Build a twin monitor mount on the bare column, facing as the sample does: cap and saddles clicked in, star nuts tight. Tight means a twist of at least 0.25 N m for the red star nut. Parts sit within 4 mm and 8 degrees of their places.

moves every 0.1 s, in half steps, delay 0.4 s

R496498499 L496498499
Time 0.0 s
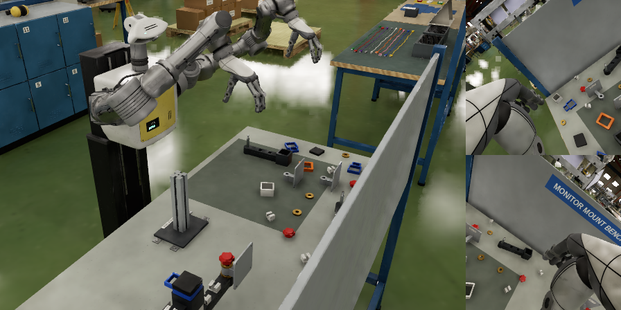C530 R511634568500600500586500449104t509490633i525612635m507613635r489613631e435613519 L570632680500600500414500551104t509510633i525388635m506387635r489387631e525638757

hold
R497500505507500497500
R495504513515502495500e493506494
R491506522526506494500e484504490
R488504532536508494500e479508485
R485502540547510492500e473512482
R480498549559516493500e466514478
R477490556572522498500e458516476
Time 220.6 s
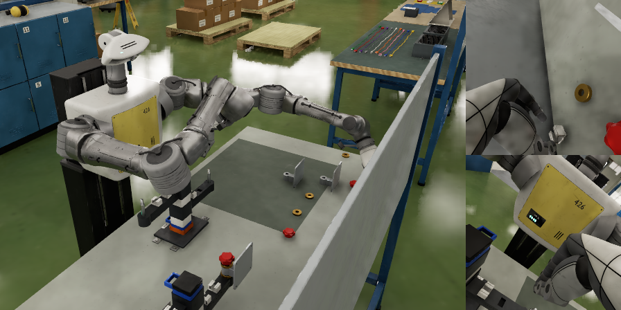C530 R478678566493600503413493550000t518547633i518556636m506547577r489544569e460643484 L637723586549587491512504599020t515474634i516423635m506453580r489456571e539664652

Rt500499499i501501500m500500497r500501497
Rt500499499m500500497r500501497
Rm500501499r500501499 L496500499
Rt502510496i502489496m500500501r500500502 L494512499
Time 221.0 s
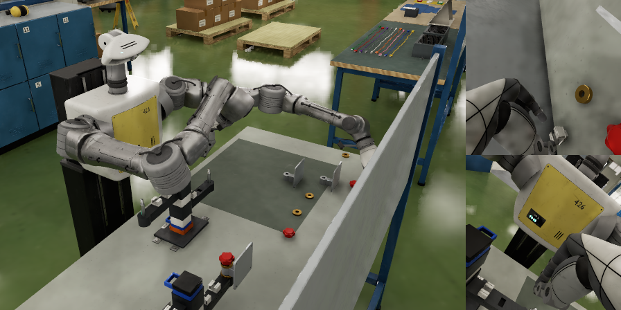C530 R478678566493600503414493550000t518544633i519554635m507547573r489544564e460643484 L636722586549587491512504599020t515474634i516423635m506453580r489456571e539664653

Rt507532483i507467480m500500502 L494522501
Rt509539475i509460471m500500499r500500499 L496524501
Rt507531482i507468479m500500497r500501497 L496522499e499512477
Rt505522488i507476486 L494514499e500506482
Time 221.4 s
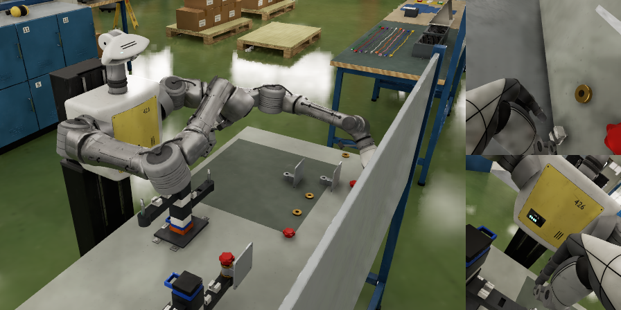C530 R478678566493600503413493550000t517543632i520555635m507548571r489545563e460643484 L636724586549587491512504599020t515474634i516423635m506453580r489456571e539665652

Rt503513493i505483492m500500497r500501497 L494506501
Rt501505497i503492497m500501497
Rt500497500i502501501m500501497r500501498
Rt499495501i501504502m500501499 L496496499
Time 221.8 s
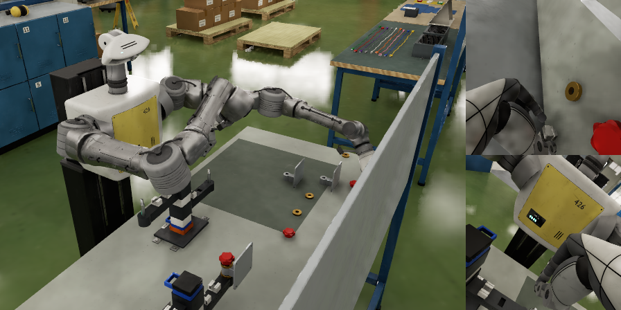C530 R478678566493600503413493550000t518546630i518554635m507548569r489546561e460643484 L636729586549587491512504599020t515474634i516423635m506453580r489456571e539667651

Rm500500503r500499502
Rt502511496i502487494m500499505r500498505
Rt507535482i507463476m500499505
Rt511549465i511452456m500500502r500500502 Lt501497501i500502501
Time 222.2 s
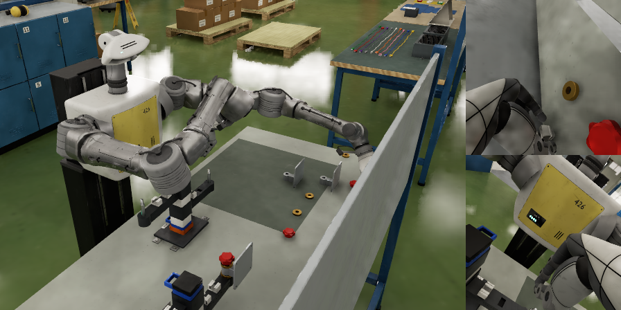C530 R478678566493600503413493550000t517542630i520556636m507549566r489547559e460643484 L636730586549587491512504599020t515474634i516423635m506453580r489456571e539667651

Rt510544468i509456461m500501497r500501497
Rt508535475i510460469m500500497r500501497 Lt501497500i500504500
Rt505524483i509463477m500500497r500501497 Lt501495500i500506500
Rt504516489i508470484m500501497r500501498 Li500506500
